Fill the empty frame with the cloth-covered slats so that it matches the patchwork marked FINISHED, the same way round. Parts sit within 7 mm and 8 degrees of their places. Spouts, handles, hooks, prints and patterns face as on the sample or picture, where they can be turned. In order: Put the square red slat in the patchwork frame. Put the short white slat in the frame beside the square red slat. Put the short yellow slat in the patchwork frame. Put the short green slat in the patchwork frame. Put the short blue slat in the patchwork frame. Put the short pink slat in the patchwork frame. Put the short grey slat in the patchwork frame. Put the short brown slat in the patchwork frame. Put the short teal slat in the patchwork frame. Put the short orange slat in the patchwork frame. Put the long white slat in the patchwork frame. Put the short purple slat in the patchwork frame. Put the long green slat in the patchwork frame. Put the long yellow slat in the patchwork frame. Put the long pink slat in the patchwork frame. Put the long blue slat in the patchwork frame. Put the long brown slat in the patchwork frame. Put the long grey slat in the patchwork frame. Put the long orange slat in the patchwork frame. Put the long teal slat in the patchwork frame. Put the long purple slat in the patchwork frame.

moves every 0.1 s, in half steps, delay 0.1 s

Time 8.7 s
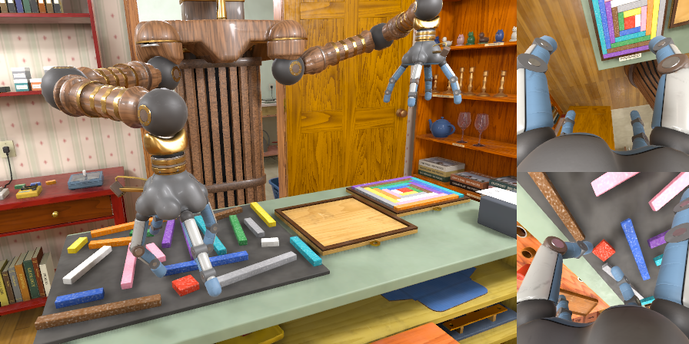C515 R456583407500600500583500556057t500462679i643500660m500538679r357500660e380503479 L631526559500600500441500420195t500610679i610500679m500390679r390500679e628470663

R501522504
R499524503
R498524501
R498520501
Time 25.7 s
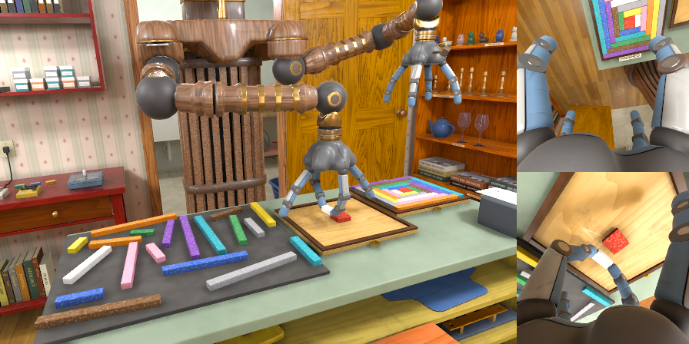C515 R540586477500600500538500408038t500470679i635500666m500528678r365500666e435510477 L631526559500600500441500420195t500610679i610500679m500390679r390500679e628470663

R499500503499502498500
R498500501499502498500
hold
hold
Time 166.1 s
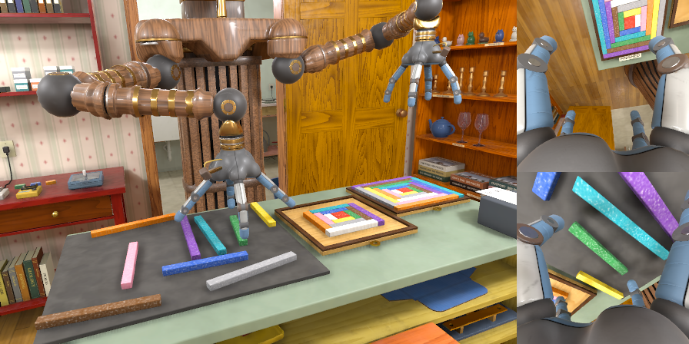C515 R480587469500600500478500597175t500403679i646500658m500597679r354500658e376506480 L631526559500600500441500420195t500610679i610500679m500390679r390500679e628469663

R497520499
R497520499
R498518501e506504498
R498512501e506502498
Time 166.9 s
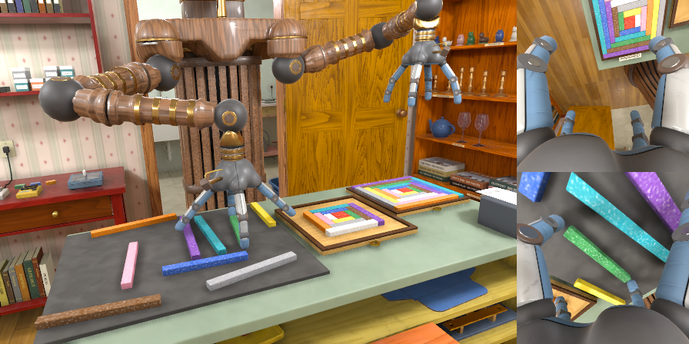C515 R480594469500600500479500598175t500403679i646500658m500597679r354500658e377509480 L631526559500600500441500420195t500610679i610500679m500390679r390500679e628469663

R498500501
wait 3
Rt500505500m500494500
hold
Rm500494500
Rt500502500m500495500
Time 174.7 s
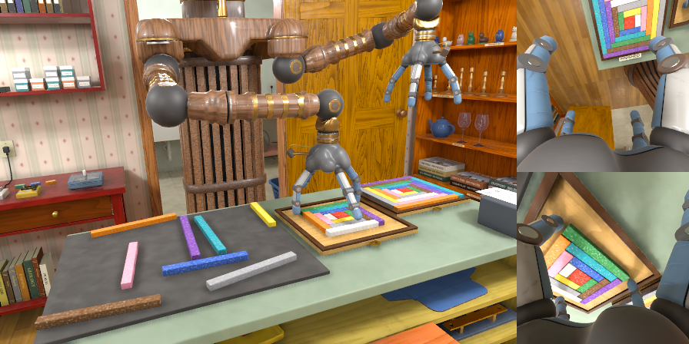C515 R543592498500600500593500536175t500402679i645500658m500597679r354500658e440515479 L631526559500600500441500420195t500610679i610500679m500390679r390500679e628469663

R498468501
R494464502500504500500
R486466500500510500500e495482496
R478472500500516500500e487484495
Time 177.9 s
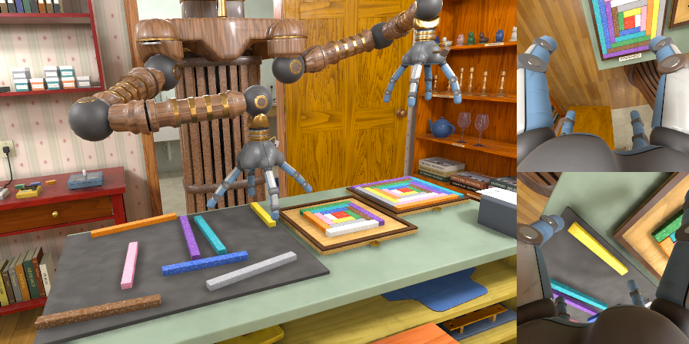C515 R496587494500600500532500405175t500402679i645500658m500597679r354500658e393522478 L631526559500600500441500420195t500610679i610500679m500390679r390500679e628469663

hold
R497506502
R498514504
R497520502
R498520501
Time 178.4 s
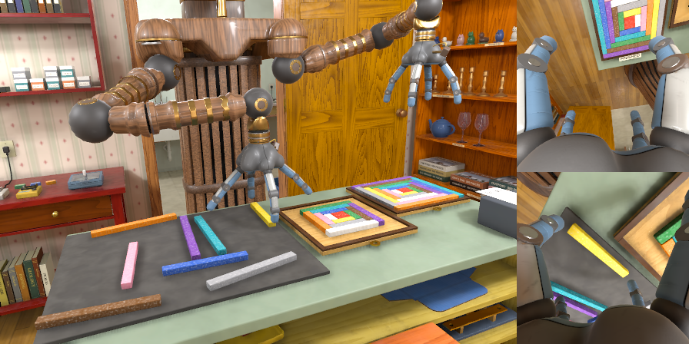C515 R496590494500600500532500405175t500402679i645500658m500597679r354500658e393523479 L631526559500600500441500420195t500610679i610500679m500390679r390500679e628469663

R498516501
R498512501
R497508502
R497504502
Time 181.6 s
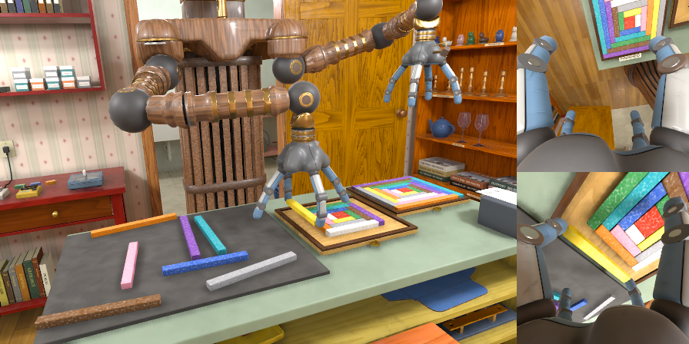C515 R524585474499600501535501406161t500408679i628500671m500589679r373500671e419517476 L631526559500600500441500420195t500610679i610500679m500390679r390500679e628469663

R508502494
R501500497
hold
hold
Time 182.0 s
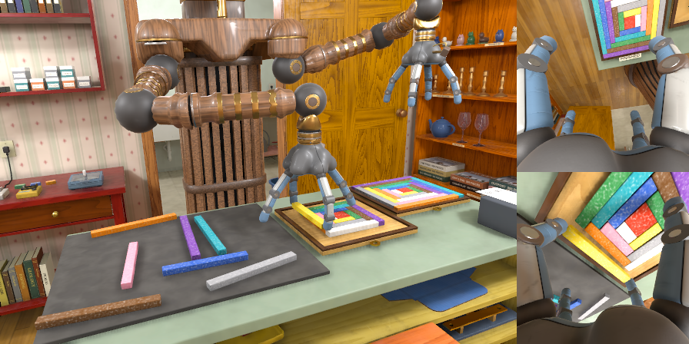C515 R527586472500600500535500407161t500408679i628500671m500589679r373500671e422517476 L631526559500600500441500420195t500610679i610500679m500390679r390500679e628469663

hold
R498508501
R499516498
R499520498
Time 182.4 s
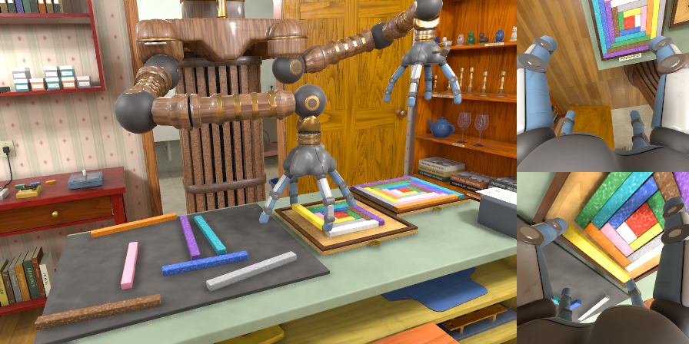C515 R527588472500600500535500407161t500408679i628500671m500589679r373500671e422518476 L631526559500600500441500420195t500610679i610500679m500390679r390500679e628469663

R500518500
R499514503e508504502
R499508503502500499500e506500501
R501502502
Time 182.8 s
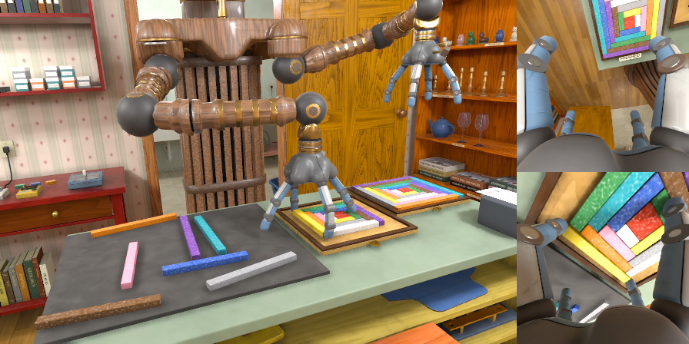C515 R527592472500600500535500406161t500408679i628500671m500589679r373500671e423520477 L631526559500600500441500420195t500610679i610500679m500390679r390500679e628469663

R501502502
hold
hold
hold
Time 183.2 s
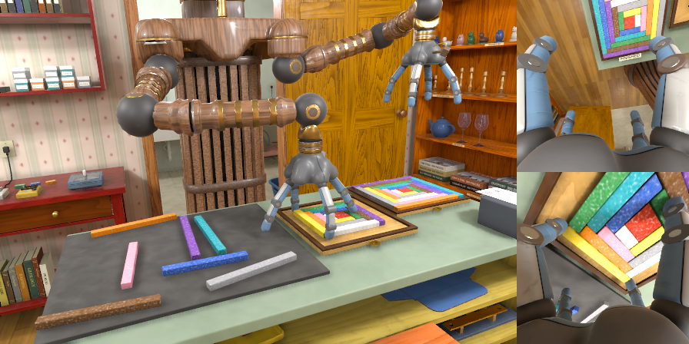C515 R528592472501600501535500406161t500408679i628500671m500589679r373500671e423520477 L631526559500600500441500420195t500610679i610500679m500390679r390500679e628469663

Rt500502500m500496500
R497502502t500499500m500500501
Rm500501500
Rt500499500m500502500
R498500501t500498500m500502500
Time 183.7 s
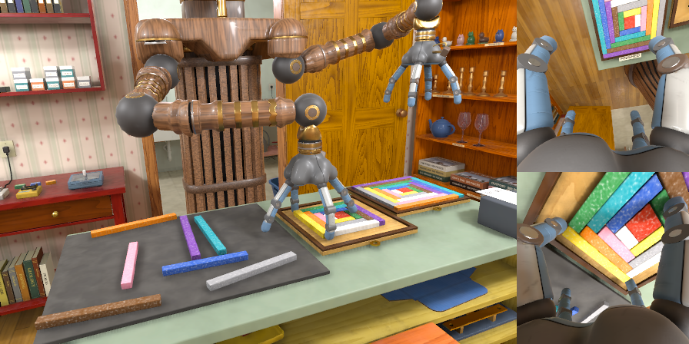C515 R527592472501600501535500406163t500407679i628500671m500590679r373500671e422520477 L631526559500600500441500420195t500610679i610500679m500390679r390500679e628469663

Rt500497500m500503500
Rt500492500i506500496m500509500r492500495
Rt500492501i508500495m500514500r487500491
Rt500492500i509500493m500514499r486500490
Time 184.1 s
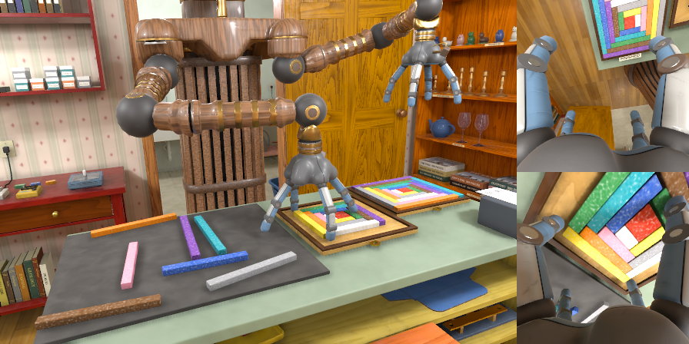C515 R528593472501600501535500406177t500401679i631500669m500597679r369500669e422520477 L631526559500600500441500420195t500610679i610500679m500390679r390500679e628469663

Rt500493499i513500490r489500492
Rt500495499i505500495m500503500r493500495
Ri506500495r497500497
Ri505500496r499500499
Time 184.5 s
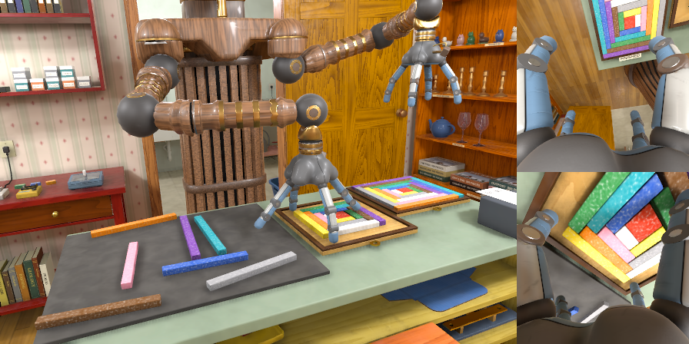C515 R528593472500600501535500406195t500392679i639500664m500608679r355500659e423520477 L631526559500600500441500420195t500610679i610500679m500390679r390500679e628469663

Ri503500497r497500497
Ri505500496r497500497
R498500501i504500496r496500496
R498498501
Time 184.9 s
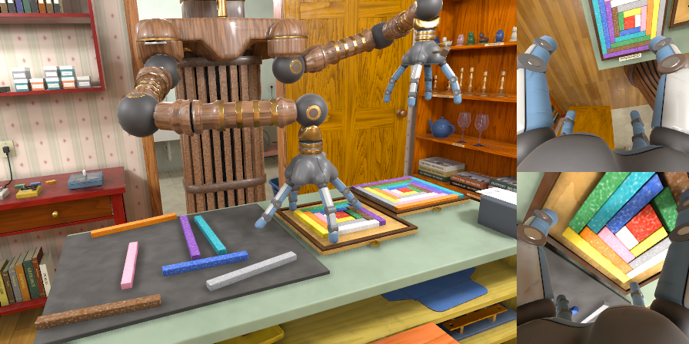C515 R528593472500600501535500406195t500392679i643500660m500608679r357500661e423520477 L631526559500600500441500420195t500610679i610500679m500390679r390500679e628469663

R497490502
R497480502
R498472501
R492466498
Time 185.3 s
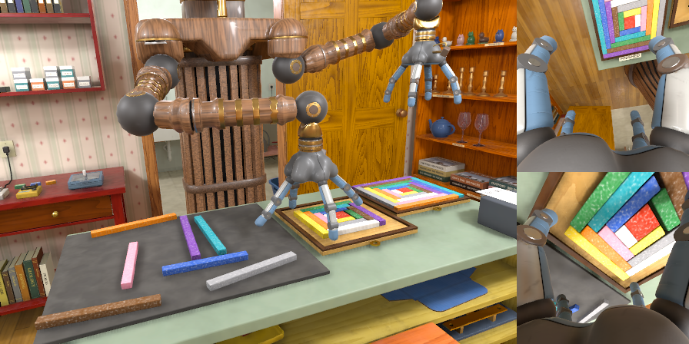C515 R528590472500600501535500407195t500392679i646500658m500608679r358500661e423519477 L631526559500600500441500420195t500610679i610500679m500390679r390500679e628469663

R478464493
R461468488
R443476480500502500500e453488495
R426484473e437488496
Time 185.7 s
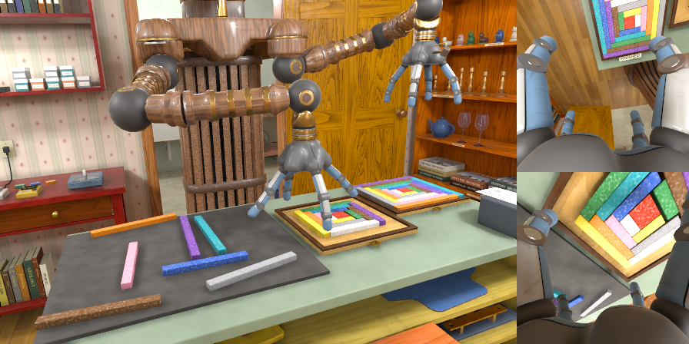C515 R522583470500600500535500406195t500392679i646500658m500608679r358500661e419517476 L631526559500600500441500420195t500610679i610500679m500390679r390500679e628469663

R411488468500502500500e425494500
R402494465500504500500e418500504
R398498463e416500508
R397498461501504502500e412500513
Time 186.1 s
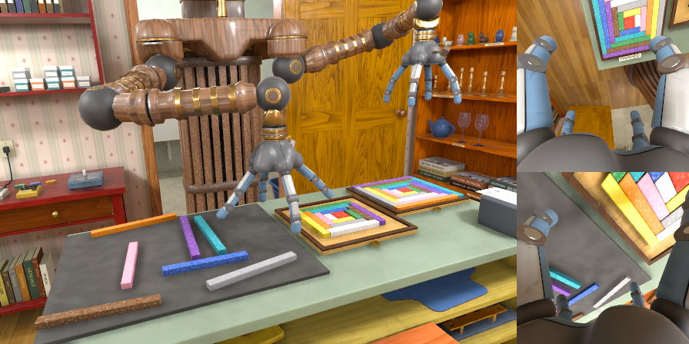C515 R503582462501600500533500406195t500392679i646500658m500608679r358500661e401515476 L630526559500600500441500420195t500610679i610500679m500390679r390500679e628469663

R395498462501504502500e419500516
R395500462e421500519
R395500462500504500500e424500523
R395498462e427498525
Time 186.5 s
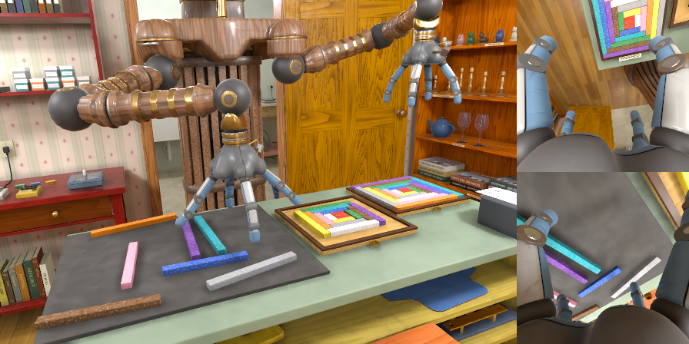C515 R480582453501600500531500405195t500392679i646500658m500608679r358500661e381515480 L631526559500600500441500420195t500610679i610500679m500390679r390500679e628469663

R395498462501504502500e427494528
R395500462e432496529
R397502461498504501500e436500531
R399504462498504501500e444502531
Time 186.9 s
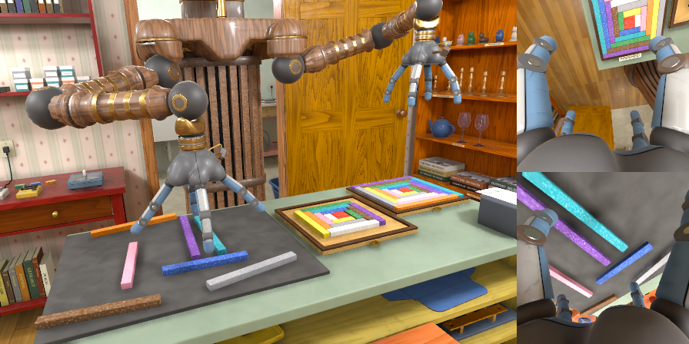C515 R458582445501600500529500404195t500392679i646500658m500608679r358500661e364514486 L631526559500600500441500420195t500610679i610500679m500390679r390500679e628469663

R401506463e448500530
R407508466500504500500e454500529
R417510469e464502525
R430512475498504501500e473500518
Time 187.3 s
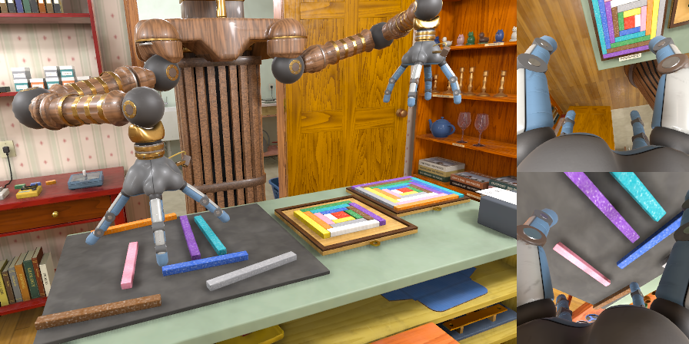C515 R437583436501600500526500404195t500392679i646500658m500608679r358500661e351515494 L630526559500600500441500420195t500610679i610500679m500390679r390500679e628469663

R441514480
R453512484
R463510489500502500500
R477508494
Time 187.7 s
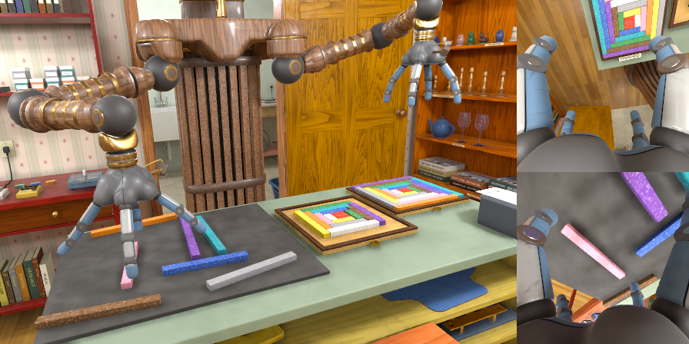C515 R425586432501600500525500403195t500392679i646500658m500608679r358500661e344516498 L630526559500600500441500420195t500610679i610500679m500390679r390500679e628469663

R485504496
R492502498
R496500501
hold
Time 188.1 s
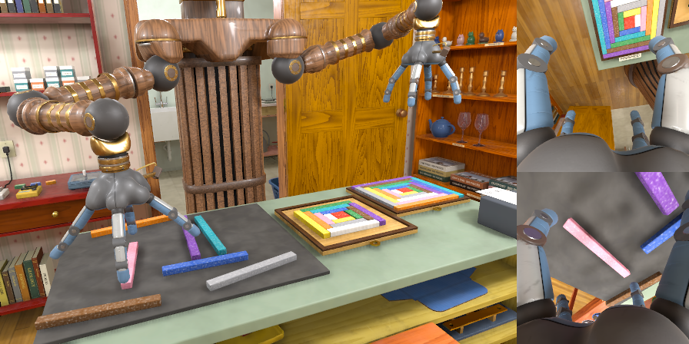C515 R423588431501600500525500403195t500392679i646500658m500608679r358500661e343516499 L630526559500600500441500420195t500610679i610500679m500390679r390500679e628469663

hold
R498506501500502500500
R498514501
R498520501
R499520503
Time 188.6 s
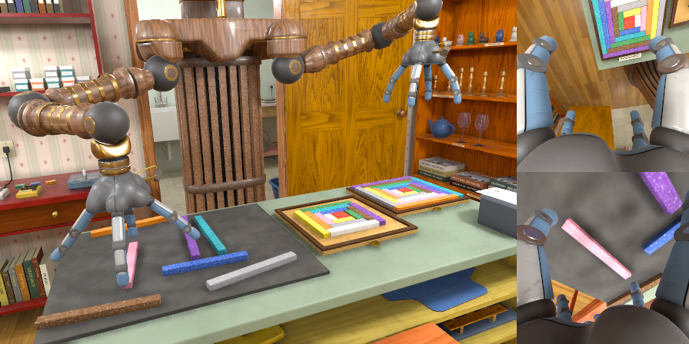C515 R422590431500600500524500403195t500392679i646500658m500608679r358500661e343517500 L630526559500600500441500420195t500610679i610500679m500390679r390500679e628469663

R499516503
R498510501
R498506501
R498504501499500503500e507492493
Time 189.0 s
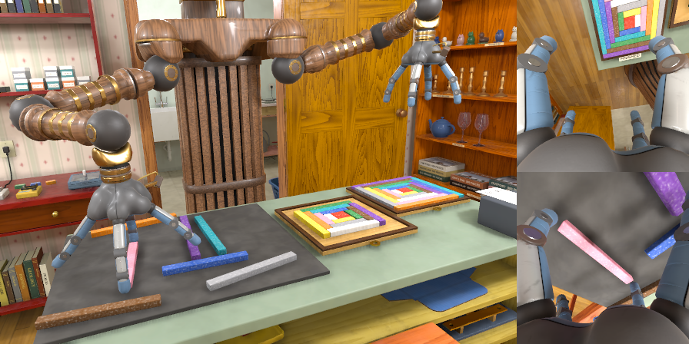C515 R422593431501600500524500403195t500392679i646500658m500608679r358500661e344520500 L630526559500600500441500420195t500610679i610500679m500390679r390500679e628469663

hold
R498500501500500500500
R499500503
hold
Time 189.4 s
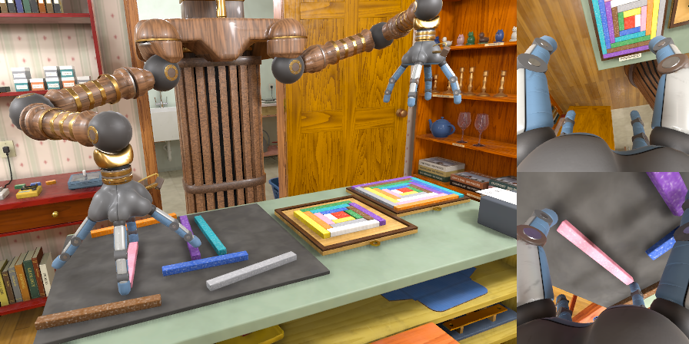C515 R422594431500600500524500403195t500392679i646500658m500608679r358500661e344519499 L630526559500600500441500420195t500610679i610500679m500390679r390500679e628469663

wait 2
Rt500506500m500495500r496500497
Rm500490500
Rt500505500m500496500
Rt500503500m500496499
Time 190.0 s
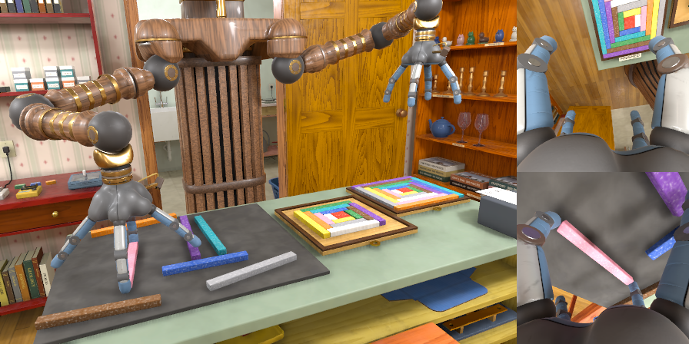C515 R422594431500600500524500403184t500397679i646500658m500601679r355500658e344519499 L630526559500600500441500420195t500610679i610500679m500390679r390500679e628469663

Rt500499500m500499500
Rt500502502i496500504m500493502r504500504
Ri493500506r507500506
Rt500505501i492500506m500492501r508500506
R498494501i492500506r507500505
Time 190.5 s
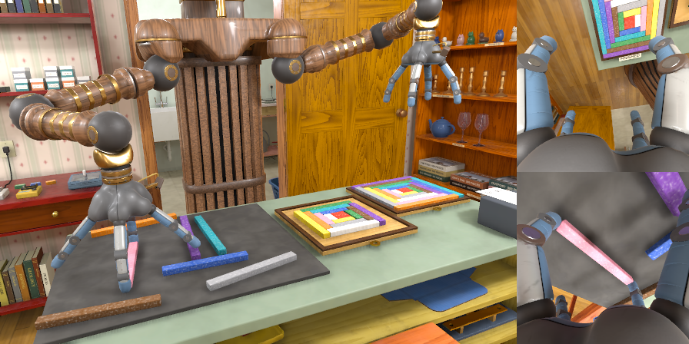C515 R422594431500600500524500403182t500397680i643500661m500599680r357500661e344519499 L630526559500600500441500420195t500610679i610500679m500390679r390500679e628469663

R498488501i492500506m500494501r508500506
R498478501i492500505r508500505
R499470503i493500505r508500505
R505464504500498500500i495500503m500493501
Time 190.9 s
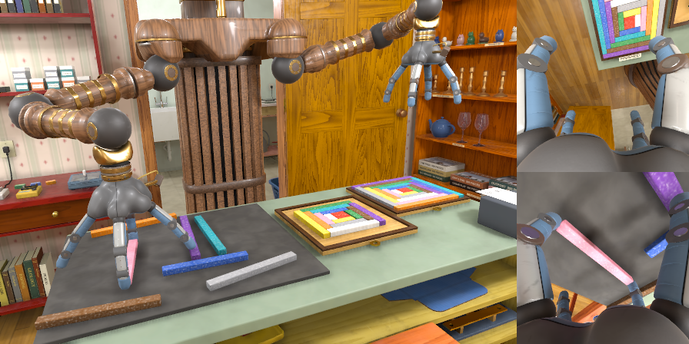C515 R422591430500600500524500403181t500398679i632500668m500599679r368500668e344518499 L630526559500600500441500420195t500610679i610500679m500390679r390500679e628469663

R518462505500494500500
R534466508500488500500
R554474512500482500500i499500501r502500501e533486473
R573484516500474500500e543484467
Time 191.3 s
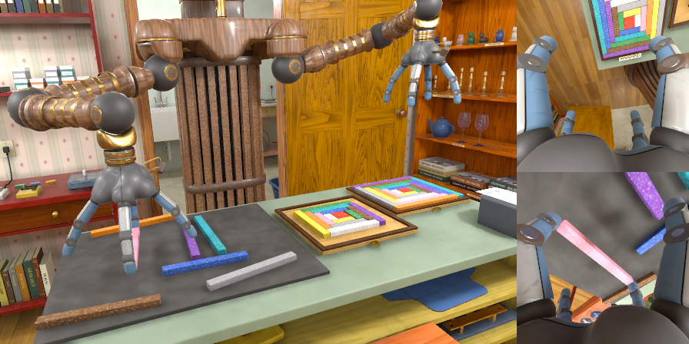C515 R426584431500600500528500404181t500398679i627500671m500599679r372500671e346515497 L630526559500600500441500420195t500610679i610500679m500390679r390500679e628469663

R590490519500468500500e556492462
R598494521500464500500e562494460
R604496522499464498500e571498459
R605498523501464497500e575502461
